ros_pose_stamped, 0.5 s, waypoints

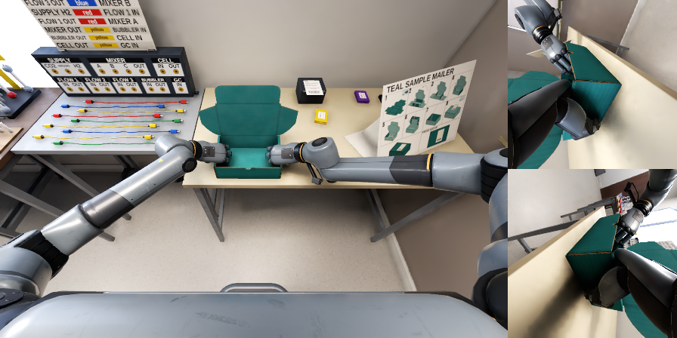R 588 -92 882, 61 0 -79, 0 100 0, 7, tips 16 34 123, 24 58 123, 6 59 123, -14 59 120. L 594 131 883, 61 0 -79, 0 100 0, 8, tips 17 -35 122, 25 -59 123, 6 -60 124, -14 -60 122. Base. Head 0 55. Camera 122 0 1480, 57 0 -82, 0 -100 0
right_pose: {position: {x: 0.5884, y: -0.0924, z: 0.8818}, orientation: {x: -0.002, y: 0.947, z: 0.002, w: 0.322}}
right_gripper: {position: 0.0074}
right_thumb: {thumb_x: 0.0160, thumb_y: 0.0342, thumb_z: 0.1226}
right_index: {index_x: 0.0245, index_y: 0.0576, index_z: 0.1230}
right_middle: {middle_x: 0.0056, middle_y: 0.0586, middle_z: 0.1231}
right_ring: {ring_x: -0.0137, ring_y: 0.0591, ring_z: 0.1201}
left_pose: {position: {x: 0.5943, y: 0.1310, z: 0.8834}, orientation: {x: 0.001, y: 0.947, z: 0.001, w: 0.320}}
left_gripper: {position: 0.0083}
left_thumb: {thumb_x: 0.0166, thumb_y: -0.0347, thumb_z: 0.1222}
left_index: {index_x: 0.0246, index_y: -0.0593, index_z: 0.1233}
left_middle: {middle_x: 0.0056, middle_y: -0.0597, middle_z: 0.1238}
left_ring: {ring_x: -0.0137, ring_y: -0.0596, ring_z: 0.1221}
base: {forward: 0.0000, left: 0.0000, turn_left: 0.000}
head: {pan: 0.000, tilt: 0.962}

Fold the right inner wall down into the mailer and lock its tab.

right_pose: {position: {x: 0.5883, y: -0.0911, z: 0.8806}, orientation: {x: -0.002, y: 0.947, z: 0.004, w: 0.320}}
right_gripper: {position: 0.0192}
right_thumb: {thumb_x: 0.0170, thumb_y: 0.0286, thumb_z: 0.1228}
right_index: {index_x: 0.0256, index_y: 0.0680, index_z: 0.1243}
right_middle: {middle_x: 0.0056, middle_y: 0.0653, middle_z: 0.1236}
right_ring: {ring_x: -0.0140, ring_y: 0.0658, ring_z: 0.1202}
left_pose: {position: {x: 0.5947, y: 0.1303, z: 0.8846}, orientation: {x: 0.000, y: 0.947, z: 0.000, w: 0.321}}
left_gripper: {position: 0.0155}
left_thumb: {thumb_x: 0.0166, thumb_y: -0.0298, thumb_z: 0.1224}
left_index: {index_x: 0.0248, index_y: -0.0635, index_z: 0.1233}
left_middle: {middle_x: 0.0056, middle_y: -0.0651, middle_z: 0.1238}
left_ring: {ring_x: -0.0144, ring_y: -0.0672, ring_z: 0.1216}
base: {forward: -0.0001, left: 0.0000, turn_left: 0.000}
head: {pan: 0.002, tilt: 0.961}
